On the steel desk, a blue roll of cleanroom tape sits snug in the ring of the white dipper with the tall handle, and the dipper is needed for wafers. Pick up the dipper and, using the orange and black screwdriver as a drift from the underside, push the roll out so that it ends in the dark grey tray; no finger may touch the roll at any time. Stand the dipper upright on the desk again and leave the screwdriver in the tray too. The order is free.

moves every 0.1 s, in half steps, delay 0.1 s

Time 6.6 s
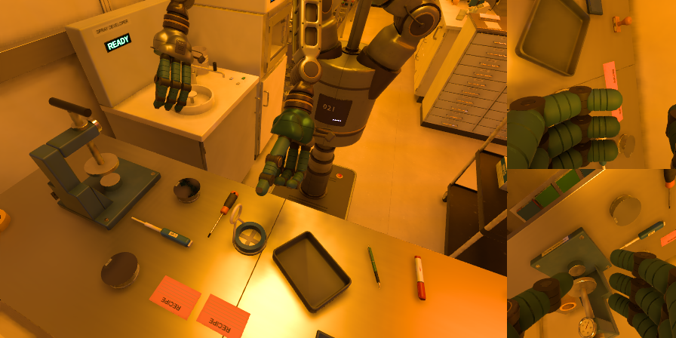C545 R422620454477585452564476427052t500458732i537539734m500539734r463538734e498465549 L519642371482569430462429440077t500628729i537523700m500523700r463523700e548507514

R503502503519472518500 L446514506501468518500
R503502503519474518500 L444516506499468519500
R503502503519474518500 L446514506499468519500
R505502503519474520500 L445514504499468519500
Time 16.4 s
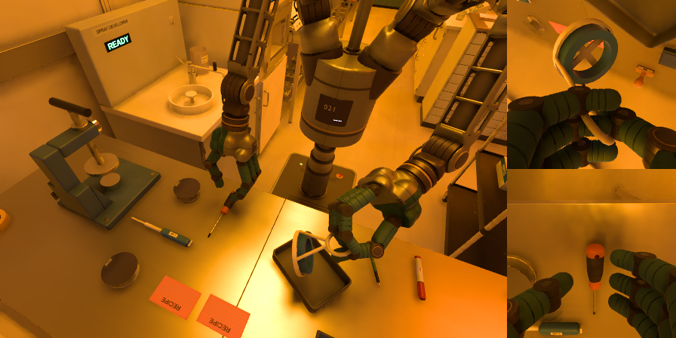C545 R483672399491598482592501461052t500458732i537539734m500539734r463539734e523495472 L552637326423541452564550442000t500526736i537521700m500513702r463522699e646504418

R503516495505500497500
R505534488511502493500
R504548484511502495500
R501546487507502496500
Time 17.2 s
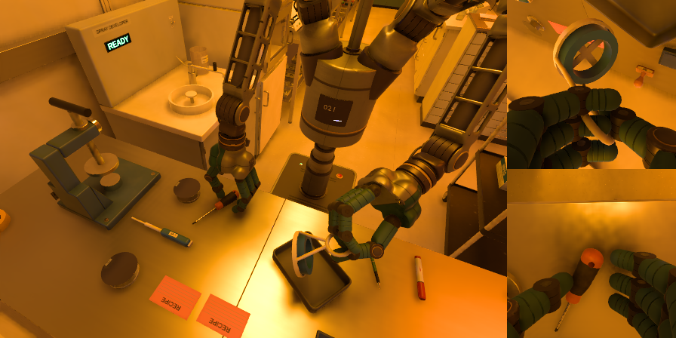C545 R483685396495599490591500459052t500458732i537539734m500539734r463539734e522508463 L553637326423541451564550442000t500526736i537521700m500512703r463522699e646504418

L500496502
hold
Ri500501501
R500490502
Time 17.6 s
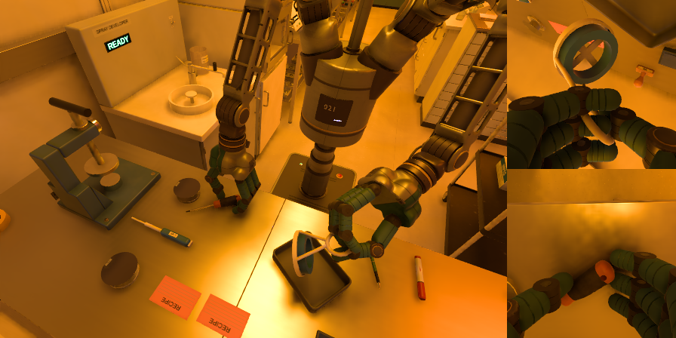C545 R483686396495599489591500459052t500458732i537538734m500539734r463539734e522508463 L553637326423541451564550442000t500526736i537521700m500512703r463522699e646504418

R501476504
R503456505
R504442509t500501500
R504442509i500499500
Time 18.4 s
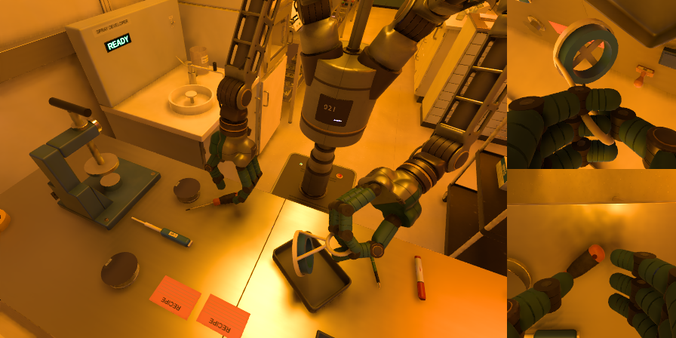C545 R484672398495599488591500459052t500459732i537539735m500539734r463539734e525498468 L553637326423541451564550442000t500526736i537521700m500512703r463522700e646504418

hold
hold
R500498502500506500500
R499500502500514498500
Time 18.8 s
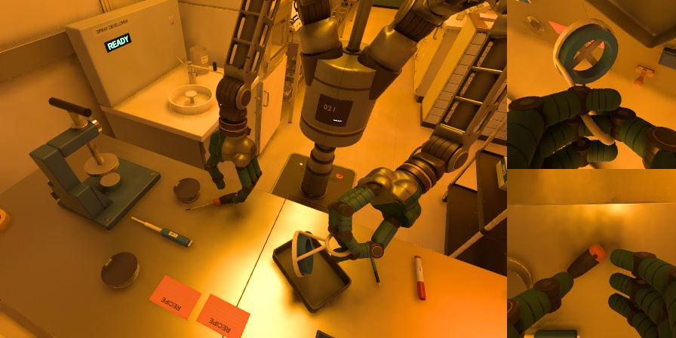C545 R484672398495599489591500459052t500459732i537539735m500539734r463539734e525498468 L552637326423541451564550442000t500526736i537521700m500512703r463522700e646504418

R499504502500520498500
R497506505500524498500
R499506504498524499500
R499506504498524499500
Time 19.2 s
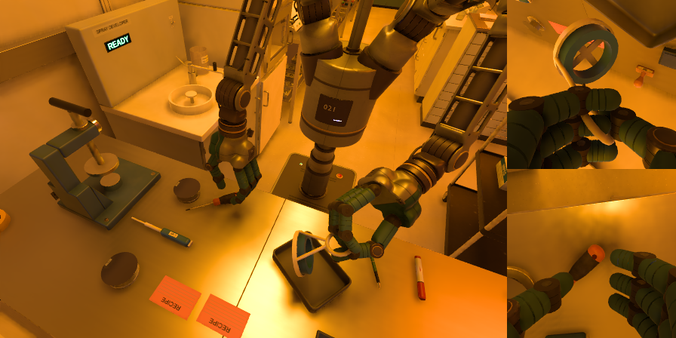C545 R484674398495599489585499448052t500459732i537539735m500539734r463539734e526499467 L553637326423541451564550442000t500526736i537521700m500512703r463522700e646504418

R497504505498524499500
R497504503499526496500
R497504503499526496500
R497506505500524498500
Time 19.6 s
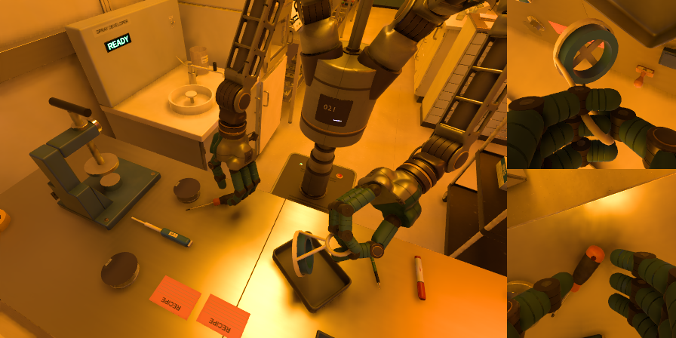C545 R483675398494599489574497433052t500459732i537539735m500539734r463539734e527500466 L553637326423541451564550442000t500526736i537521700m500512703r463522700e646504418

R499508504498524499500
R499506504498524499500
R497506505498524499500
R497504505500524498500e513518484
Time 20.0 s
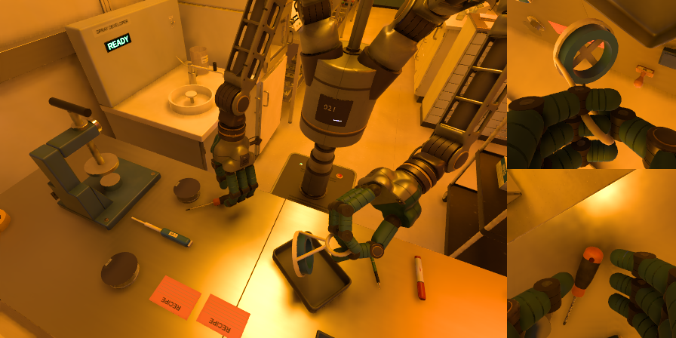C545 R483677398494599489561495421052t500459732i537539735m500539734r463539734e529502464 L553637326423541451564550442000t500526736i537521700m500512703r463522700e646504418

R499506504499524496500
R499504502498524499500
R497506503498524499500
R499508502498524499500
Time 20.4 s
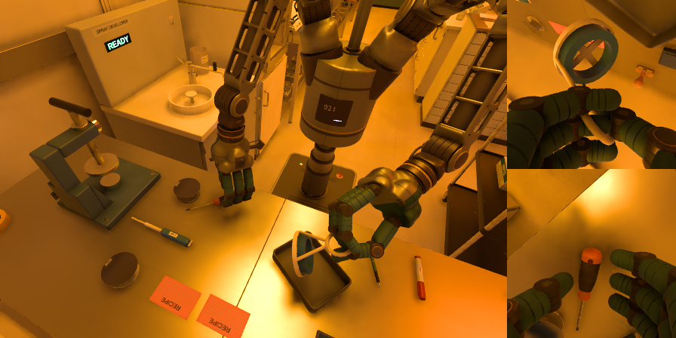C545 R482679399494599489544493411052t500459732i537539735m500539734r463539734e531504462 L553637326423541451564550442000t500526736i537521700m500512703r463522700e646504418

R497516503500518498500
R498524500500512498500
R496532499e497538480
R498532499
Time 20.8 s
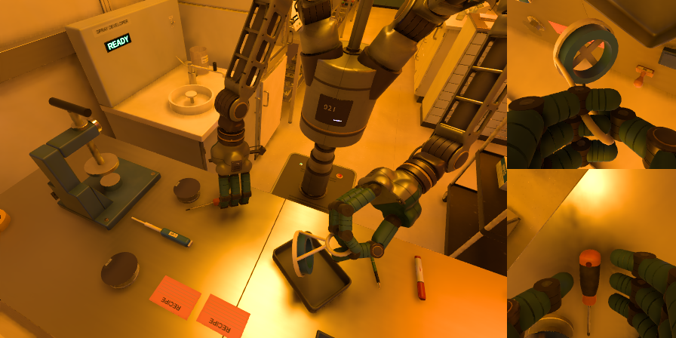C545 R482683399494599490533492406052t500459732i537539735m500539734r463539734e531507460 L553637326423541451564550442000t500526736i537521700m500512703r463522700e646504418

R498518500498500500500
Rt500499501
Rt500498501
hold
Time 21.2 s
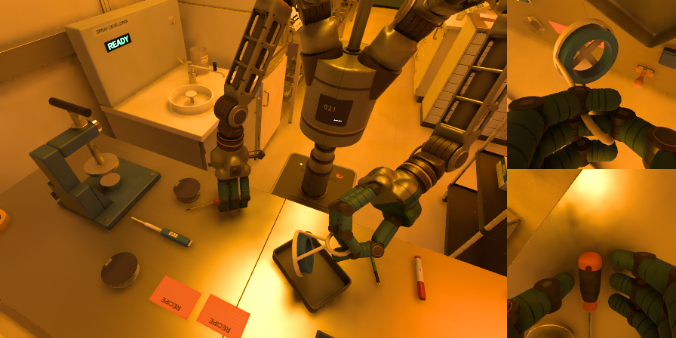C545 R481686398494599490532493406050t500460731i537539735m500539734r463539734e531510458 L553637326423541451564550442000t500526736i537521700m500512703r463522700e646504418

hold
Rt500503501i500495500m500495500r500496500
hold
Ri500495500r500496500
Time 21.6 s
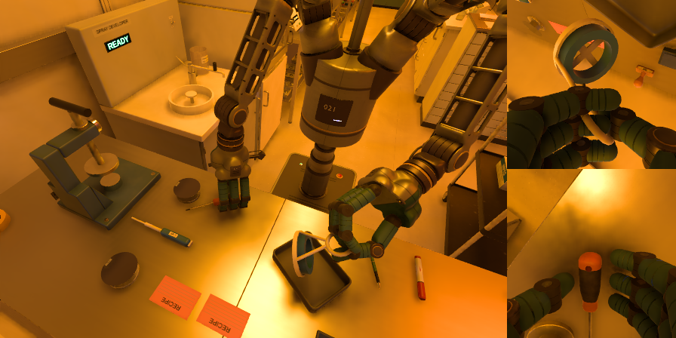C545 R481686398494599491532493406049t500460731i537538735m500538734r463538734e532511458 L553637326423541451564550442000t500526736i537521700m500512704r463522700e646504418

R502508500t500504501i500495500m500495500r500496500
Ri500495500m500495500r500496500
Rt500504500i500495500r500496500
Rt500505500i500495500m500495500r500496500 L499496502
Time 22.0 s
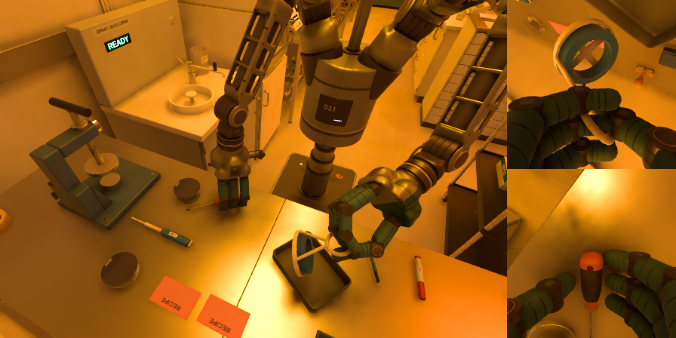C545 R481686399494599491532494406041t500463732i537531735m500532734r463533734e532511458 L553637326423541451564550442000t500526736i537521700m500512704r463522700e646504418

Ri500495500m500495500r500496500
Ri500495500r500496500
Rt500504500i500495500m500495500r500496500
Rt500504500i500495500m500495500r500496500
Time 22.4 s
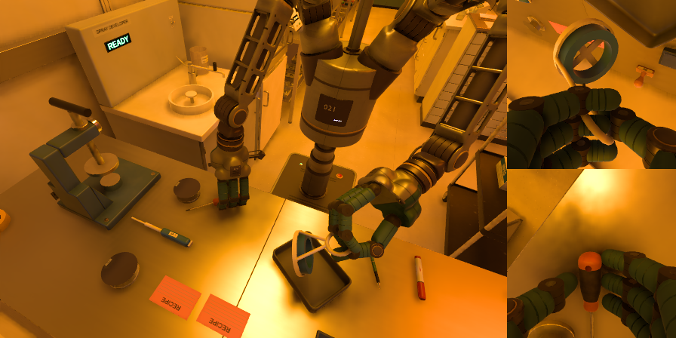C545 R481686399493599491532494406032t500465732i537524735m500526734r463527734e532511458 L553637326423541451564550442000t500526736i537521700m500512704r463522700e646504418

Rt500504500i500495500m500495500r500496500
Rt500499500i500495500m500501500r500496500
Ri500495500r500496501
Ri500499499r500496500
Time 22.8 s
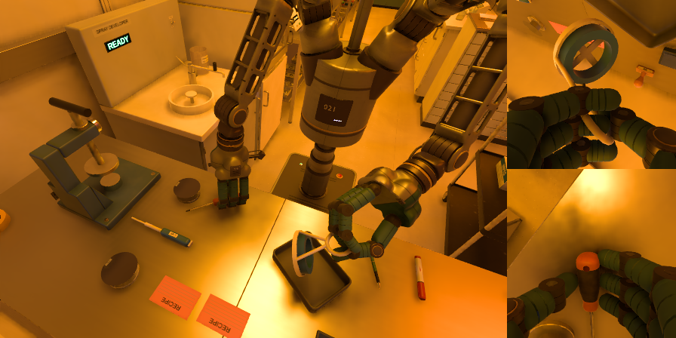C545 R481686398494599491533493406030t500466732i537520735m500524735r463523734e532511458 L553637326423541451564550442000t500526736i537521700m500511704r463522700e646504418

Rt500499500r500495500
Ri500501500r500494500
Rt500502500i500498500m500498500r500499500
Rt500509498i500494498m500494498r500496498
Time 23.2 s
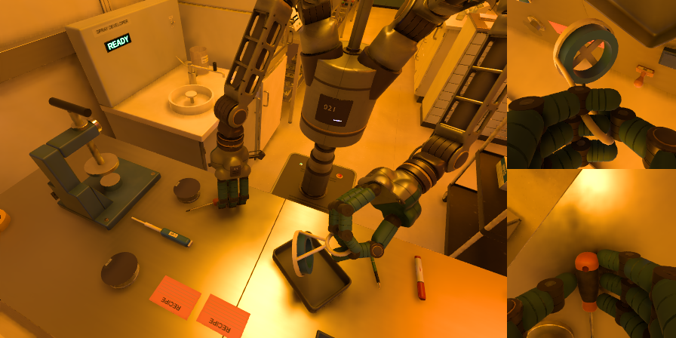C545 R481686398494599490533493406033t500464731i537519734m500525735r463519735e532511458 L553637326423541451564550442000t500526736i537521700m500511704r463522700e646504418

Rt500517495i500491497m500491497r500493496
Rt500519494i500491497m500491497r500491496
hold
hold
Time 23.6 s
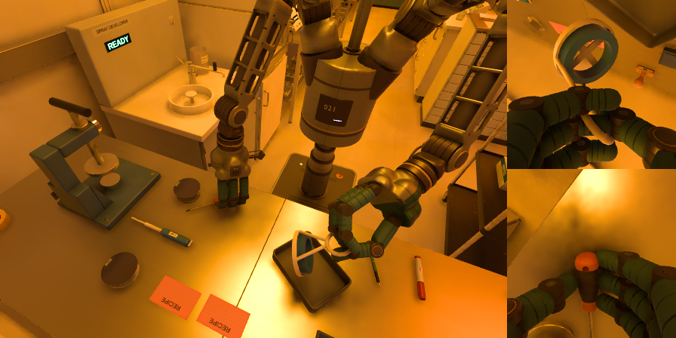C545 R481686398494599490533493406027t500466730i537517734m500522734r463519734e532511458 L553637326423541451564550442000t500526736i537521700m500511704r463522700e646504418

Rt500516495
hold
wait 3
R502484501
R504458501
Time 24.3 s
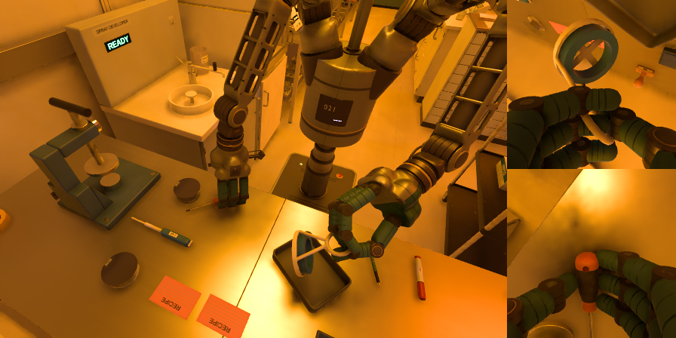C545 R481686398494599490533493406027t500467730i537517734m500522734r463519734e531511458 L553637326423541451564550442000t500526736i537521700m500511704r463522700e646504418

R502422500496498501500
R501404498498494500500
R498418490499482502500
R498452482499470502500 L501496504500498500500
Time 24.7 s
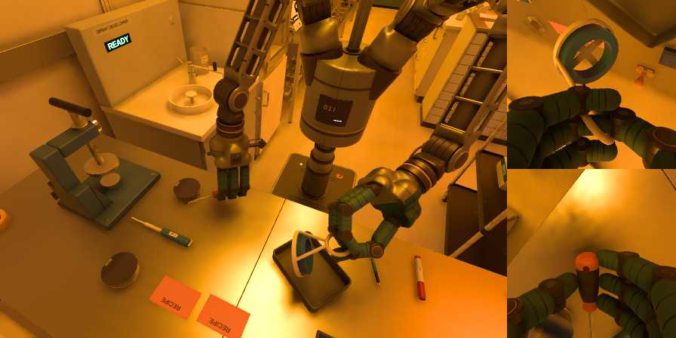C545 R481672397494599488536491407027t500467730i537518734m500522734r463519734e533501463 L552637326423541452564550441000t500526736i537521700m500511704r463522700e646504418

R494480477497462503500e477502506
R494490475497462503500
R494490477495462503500
R497490478494464501500
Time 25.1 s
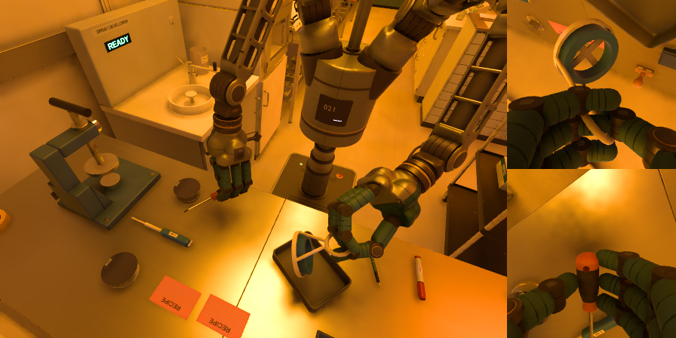C545 R480668391495599484561490422027t500467730i537518734m500522734r463519734e528498467 L552637326423541451564550442000t500526736i537521700m500511704r463522700e645503418

R497490478492464502500
R497492478492464502500
R496492476493464504500i500490496
R496492476493464504500
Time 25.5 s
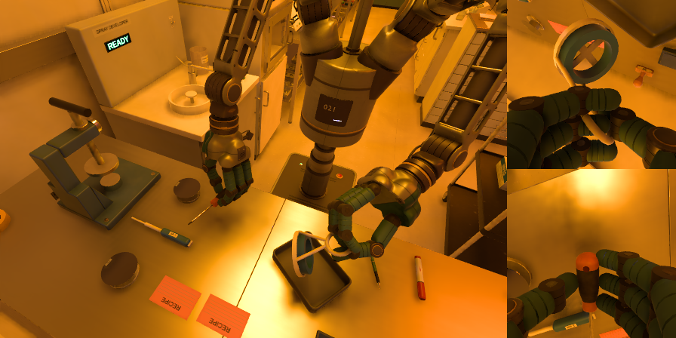C545 R480667387498598480578489438027t500467730i537518734m500522734r463519734e522498469 L553637326423541451564550442000t500525736i537521700m500511704r463522700e646503418

R498492478493464504500
R497492478491464506500
R497492478491464506500
R497492478491464506500
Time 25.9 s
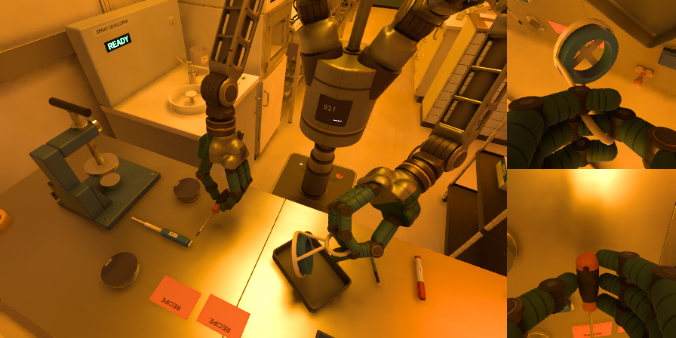C545 R479666382500597476592491461027t500467730i537518734m500522734r463519734e515499472 L552637326423541451564550442000t500525736i537521700m500511704r463522700e646503418

R496492476491464506500
R496492476491464506500e467518506
R497490478491464506500e467520506
R497490478491464506500e463522509
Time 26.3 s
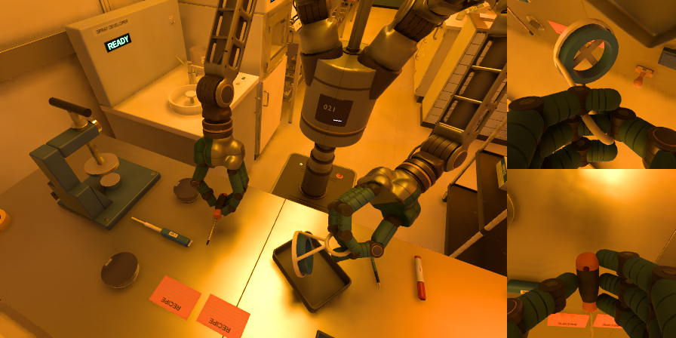C545 R478665376502596471599494487027t500467730i537518734m500522734r463519734e509501474 L552637326423541451564550442000t500525736i537521700m500511704r463522700e646503418

R495492479489464507500e463524509
R496492476489466507500e463524507
R498492478490466509500
R498492478490466511500
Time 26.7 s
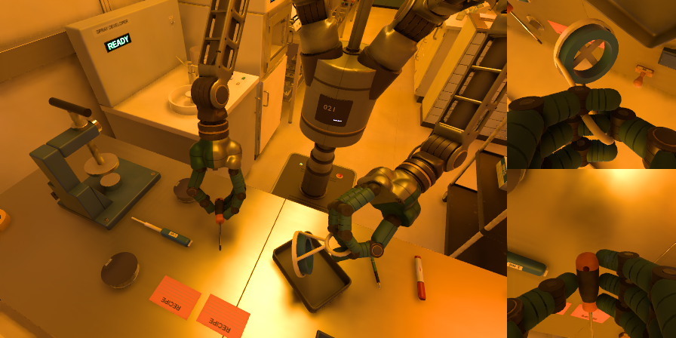C545 R477664370505594467599501516027t500467730i537518734m500522734r463519734e501504477 L552637326423541451564550442000t500525736i537521700m500511705r463522700e646503418

R498492478488466511500
R496492476488466511500
R496492476490466509500
R496492476490464509500 L500496502500500502500
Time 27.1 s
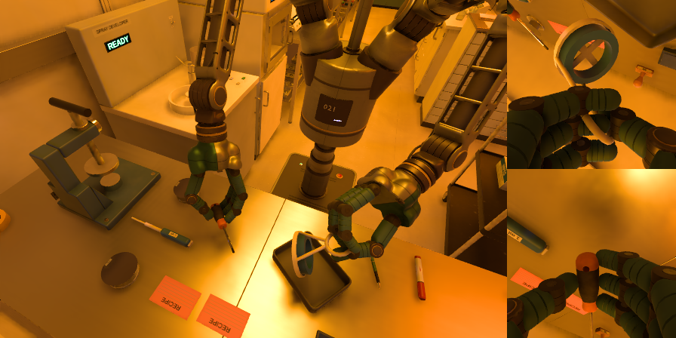C545 R477663365506592462591510540027t500467730i537518734m500522734r463519734e496508479 L552637326423541451564550442000t500525736i537521700m500511705r463522700e646503418

R497492478490464509500 L504504501501500506500
R498494478488466509500 L511514501501498512500
R498492478488466511500e458538515 L516522500502498518500
R498492478488466511500e453544518 L518524499502496522500
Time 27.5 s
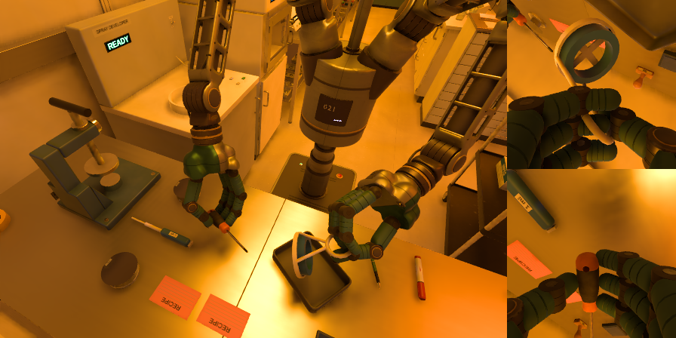C545 R476662360509591459577520560027t500467730i537518734m500522734r463519734e489513481 L554640326421537451561555444000t500525736i537521700m500511705r463522700e648508415

R496492476486468512500e453546518 L520526499502496522500
R496492476486468512500e455546518 L518526499502496522500
R498492478487468514500e456548515 L516526500502498524500
R498492478487468514500e456552515 L516526500502498522500
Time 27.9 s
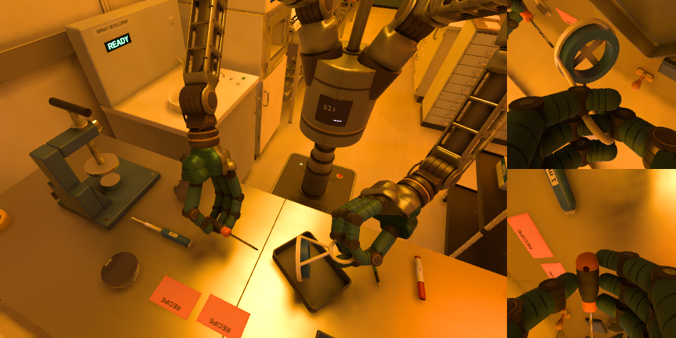C545 R475661354510588454558532575027t500467730i537518734m500522734r463519734e481519485 L557646325418526449554565446000t500525736i537521700m500511705r463522700e652521409

R498494478487468514500e457556517 L518522499501496518500
R498494478486466512500e450570521 L513514501500496516500
R502494477486466512500e441588527 L507506502
R500494477486468512500e437604535
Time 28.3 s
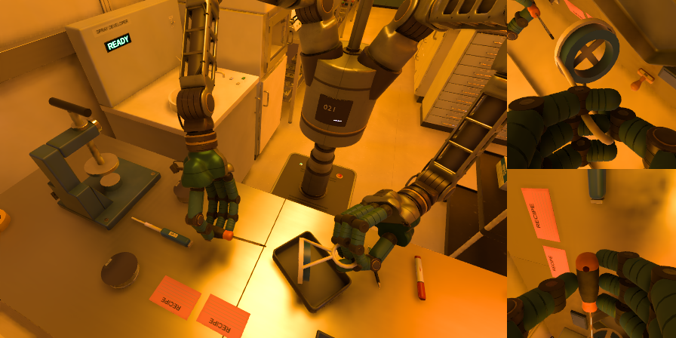C545 R475661350512586451538541583027t500467730i537518734m500522734r463519734e475526488 L559650325417518447548570448000t500525736i537521700m500511705r463522700e655529406

R511492479488476509500e451594527
R525492483489482507500e470572514
R546490484492490502500e493538496
R557492490e507508488 L502496501
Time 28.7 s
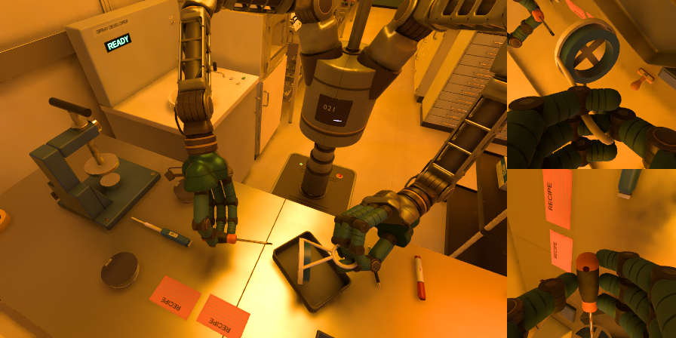C545 R478659345515584449520548585027t500467730i537518734m500522734r463519734e466541494 L559650325417517447548570448000t500525736i537521700m500511705r463522700e656530406

R558490492e517492477
R549492498e517492477
R529492499e511502485 L501496504
R511494503500500500500e503512489
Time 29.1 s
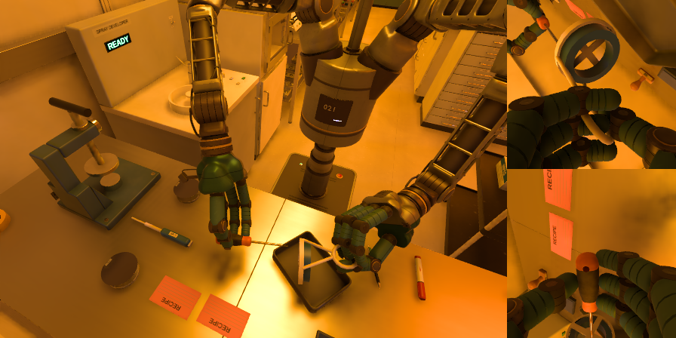C545 R489659343515584447521549585027t500467730i537518734m500522734r463519734e469538491 L560650325417517447548570448000t500525736i537521700m500511705r463522700e655530406

hold
hold
hold
hold
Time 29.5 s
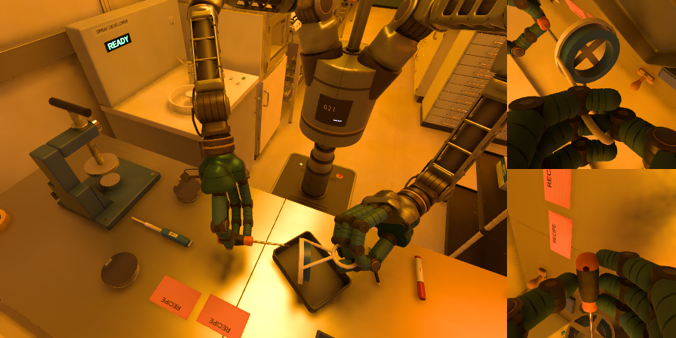C545 R489658343515584448520549585027t500467730i537518734m500522734r463519734e469538491 L559650325417517447548570448000t500525736i537521700m500511705r463522700e655530406

R511490503 L501506504501502506500
R519484503 L501514504502504508500
R527480501 L503514503
R527482501 L502500501499500504500
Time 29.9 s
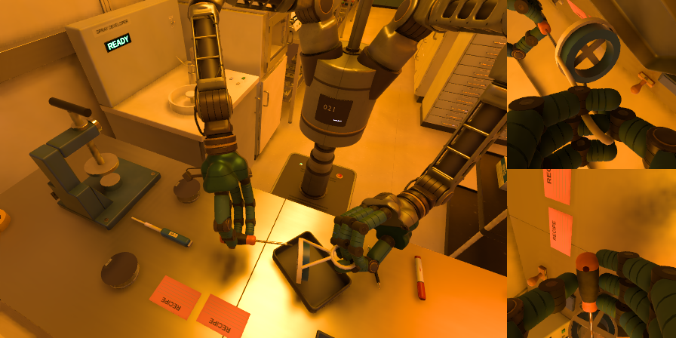C545 R491657343515584447521549584027t500467730i537518734m500522734r463519734e469537491 L559652325415516449545572448000t500525736i537521700m500511705r463522700e656533405

R523486500 Le489510497
R519492501
R519496501
R521496501
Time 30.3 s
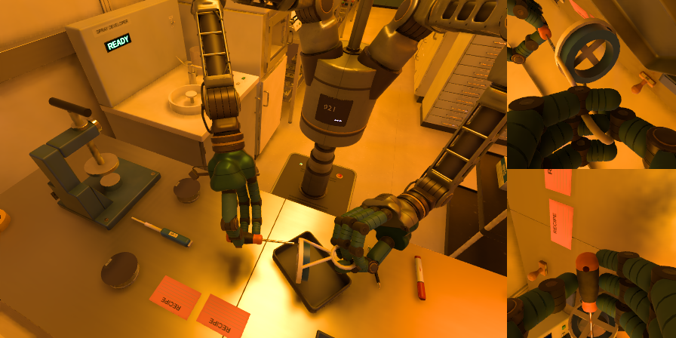C545 R496655343515584447520550584027t500467730i537518734m500522734r463519734e471533490 L559652325415514449544573447000t500525736i537521700m500511705r463522700e655535404

R522494498500498500500
R520492499
R518492499
R516494500
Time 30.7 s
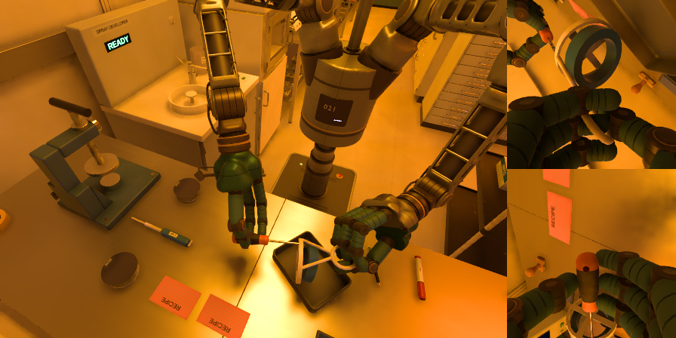C545 R500655342515584448520549585027t500467730i537518734m500522734r463519734e473532488 L559652325415515449544573447000t500525736i537521700m500511705r463522700e655535404

R513494501t500515496m500491497r500490496
hold
hold
hold
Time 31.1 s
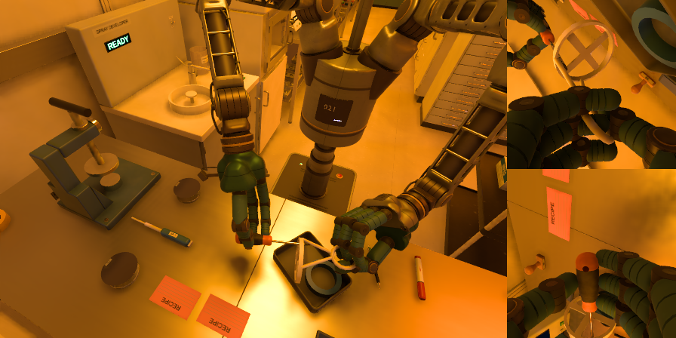C545 R502655342515584448520549585027t500467731i537517734m500522734r463519734e474531487 L559652325415514449544573448000t500525735i537521700m500510705r463522700e655535404

R479498505
R457500509
R434502515
R427500521500502498500
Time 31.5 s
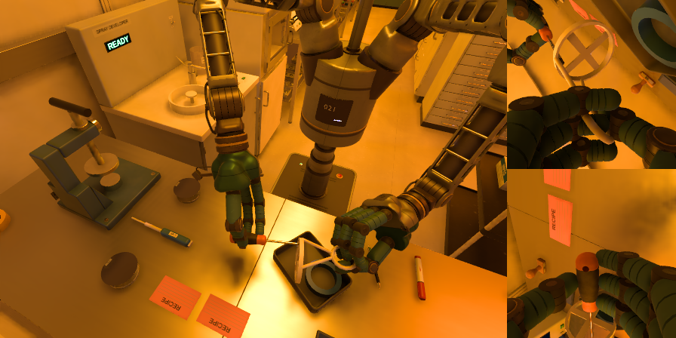C545 R496655343515584448520549585027t500467731i537517734m500522734r463519734e472532489 L560652325415514449544573448000t500525735i537521700m500510705r463522700e655535404

R428494535499510496500
R436486549500520492500 L499494502
R448476565499528490500 L493480506499502496500
R457470573501534489500 L486468510497504488500
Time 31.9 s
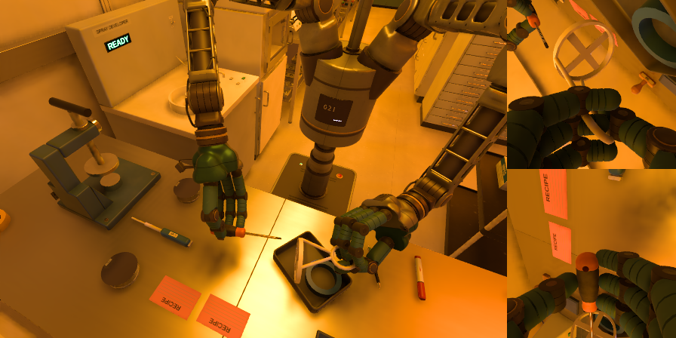C545 R482655350513583447529548583027t500467731i537517734m500522734r463519734e466533496 L559652325415514449544573447000t500525735i537521700m500510705r463522700e655535404

R462468580503536489500 L470460514495508479500
R464468577503534489500 L457466517493512471500t500478491i500502498m500507497r500501499
R462470578503534489500 L447468520492514467500i500503497r500502498
R461470576503534489500 L446470522491514465500i500505497
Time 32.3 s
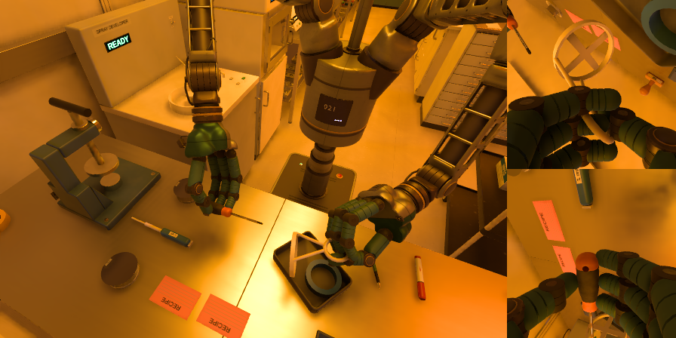C545 R474649365506582444553545572027t500467731i537517734m500522734r463519734e467517507 L552646328415525454551563441000t500525735i537522700m500510705r463522700e651524408

R463470575503534489500 L448468522491512465500i500504497m500507498r500502498e440428538
R465468575503534487500 L448468522491512463500t500479491
R464470577501536487500 L446472524489512464500i500500501m500507498r500501500
R462470578501536487500 L445474526489512464500
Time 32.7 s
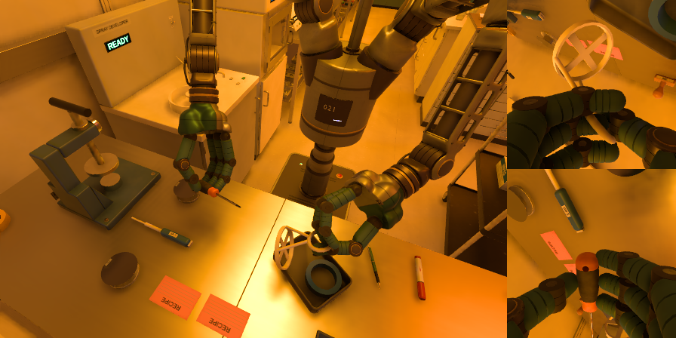C545 R465643380500582443573539556027t500467731i537517734m500522734r463519734e472501515 L542642332419542459558545432000t500524735i537526697m500509705r463524698e641509415

R465470575501534487500 L444482531487514464500
R465470575501534487500 L440488534485514467500t500484494i500496502m500506499r500498501e428462541
R465470575499534488500 L439492536483512467500i500494503m500506500r500497502
R465470575497534488500 L440494538483512467500t500489496i500494502m500506500r500495503
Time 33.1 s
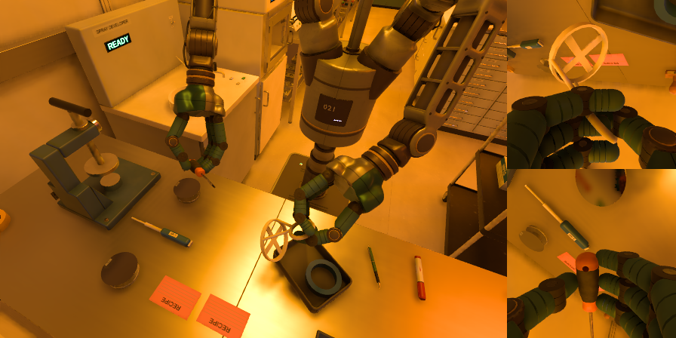C545 R456637398492581442589532532027t500467731i537517734m500522734r463519734e480486525 L528640339428558462558521421000t500519733i537523699m500512703r463523699e625497426

R469472572497532488500 L440496540483512467500t500490496i500495501r500498501
R472474567498530490500 L441496538483512467500t500490496i500499500m500506499
R478478551498522492500 L440498540483510467500t500489496i500502500r500502499
R484484535500516494500 L442502541481510468500i500505499r500503498
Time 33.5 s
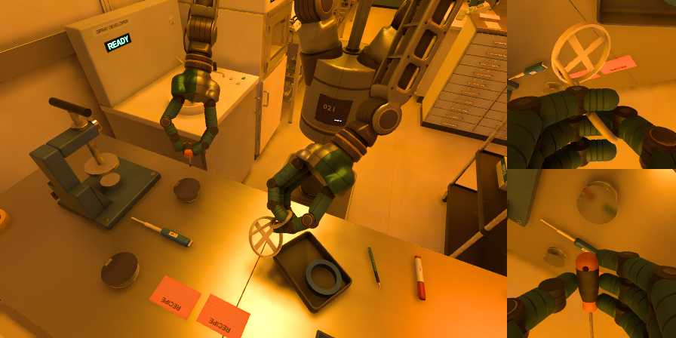C545 R449633411486580441596525511027t500467731i537517734m500522734r463519734e486478531 L516640346439569461553499415000t500522735i537520700m500512704r463521700e610491436

R492490518 L444510547479512468500i500505500
R501494506502502500500 L446520549478512470500t500486495i500504499r500501500
L448524548479510472500t500483493i500501499m500507497
L448524548477510473500t500481491i500499499
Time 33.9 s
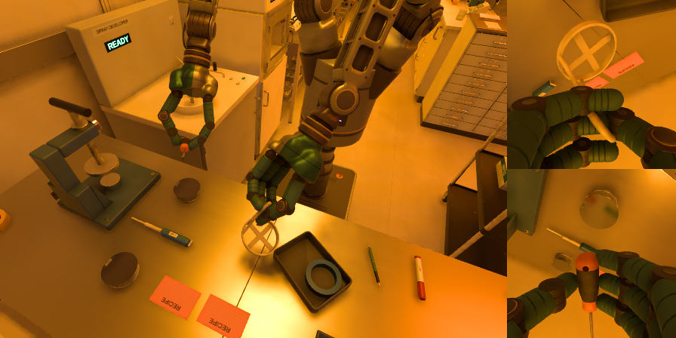C545 R448632413485580442597523508027t500467731i537517734m500522734r463519734e486477533 L506643354449575457543480412000t500525736i537524700m500510706r463523699e594491447

L449522550474512471500t500478491
L447524553474512471500i500498500m500507497r500499500
L454522547477508475500i500499500
L462522538480506478500m500507497
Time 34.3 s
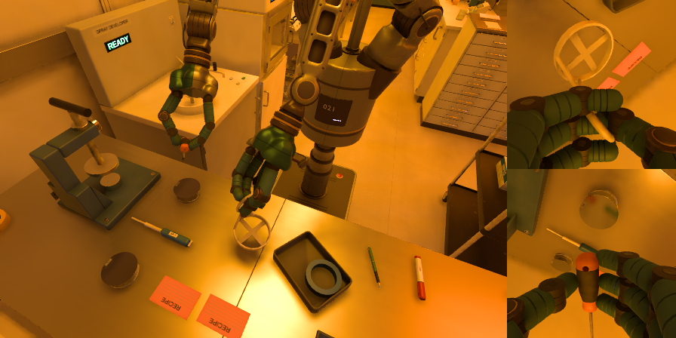C545 R448632413485580442597523508027t500467731i537517734m500522734r463519734e486477533 L496649363459576450529459413000t500523735i537523699m500508706r463523699e570496469

L477526522486504485500m500507498r500499499
L490532511m500507498r500500499
L502536501m500507498
L504536501r500501500
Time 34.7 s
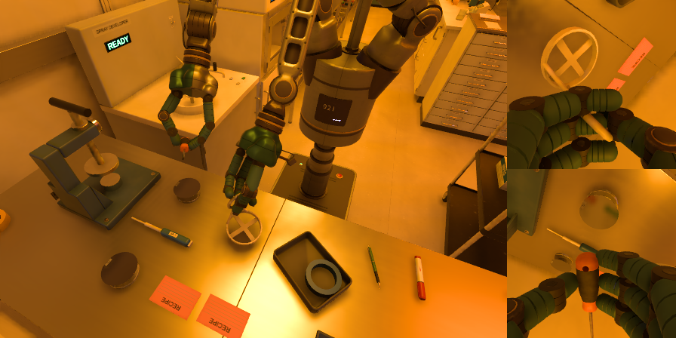C545 R448632413485580442597523508027t500467731i537517734m500522734r463519734e487477532 L491654367464576446522451416000t500522735i537522699m500507706r463522699e557505483

L504536501t500480491m500507498
L503536503m500507498r500501501
L503534503t500479491
L505532503m500507498
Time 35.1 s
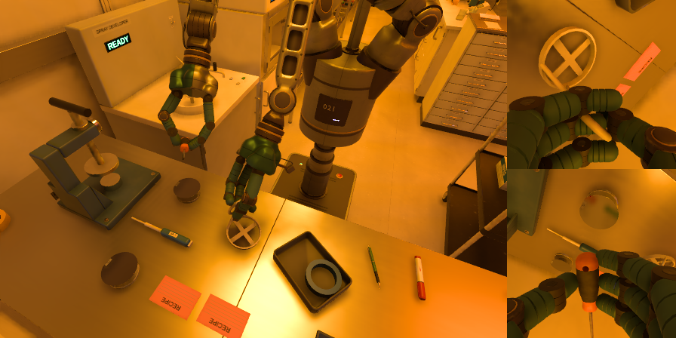C545 R448632413485581443597524508027t500467731i537517734m500522734r463519734e487477532 L491663367464576446522451416000t500521735i537522699m500507706r463523699e552512484

L504518501m500506498
Li500501501m500506499
hold
Lr500499499
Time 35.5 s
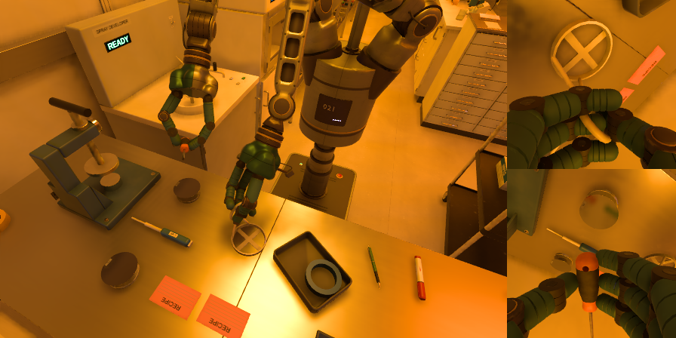C545 R448632413485581443597523508027t500467731i537517734m500522734r463519734e487477532 L491666367464576445523450416000t500521735i537523700m500506706r463523699e549517485

Li500501499
hold
Li500501498
R506496500 L506496500i500500497m500506499r500500501
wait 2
